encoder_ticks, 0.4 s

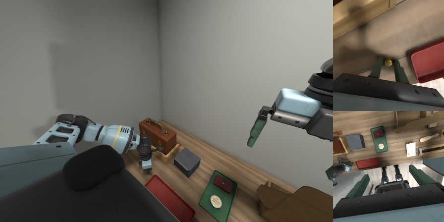R joints 126 20 -81 98 -63 103 -96, 360 -44 469, 0 0 -100, 0 -100 0, 110. L joints 68 71 -94 110 67 -62 6, 334 385 17, 0 -1 -100, -63 -78 1, 32. Torso joints 509. Base. Camera 95 56 657, 67 53 -51, 62 -78 0
3478,2272,1123,3167,1336,3215,952,110,2818,2857,983,3303,2809,1339,2119,32,509,0,0,2048

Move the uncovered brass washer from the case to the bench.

3477,2272,1123,3168,1336,3215,952,110,2858,2892,1013,3359,2841,1277,2079,32,509,0,0,2048
